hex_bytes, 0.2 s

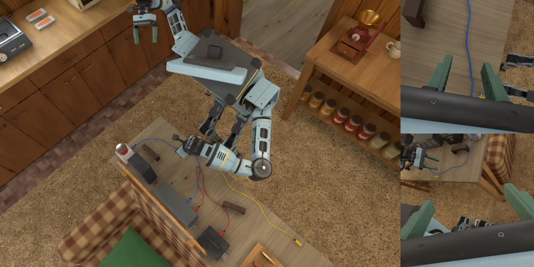R -321 941 1017, -3 66 -75, -88 34 33, 110. L -161 1230 552, -44 83 36, 64 1 77, 46. Base. Camera 1308, -4 89 46, 100 5 0

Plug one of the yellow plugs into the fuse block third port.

80080080080080080000068193B71781B7EB7E68D3800800800
